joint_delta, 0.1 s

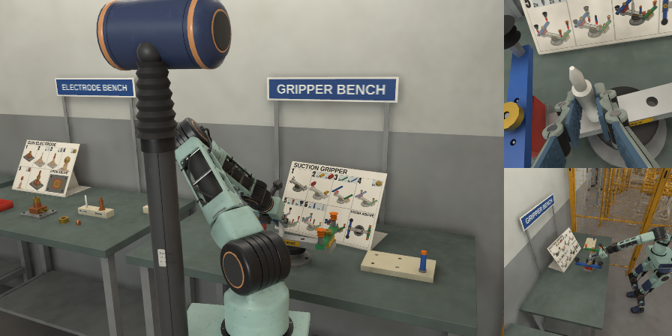R joints -47 54 -50 103 139 11 86, 725 43 988, 75 -19 -64, -25 -97 -1, 18. Torso joints 404. Base. Camera -766 -162 1581, 95 19 -25, 19 -98 -3

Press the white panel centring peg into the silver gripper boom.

R508483512501485487498482 B500500500
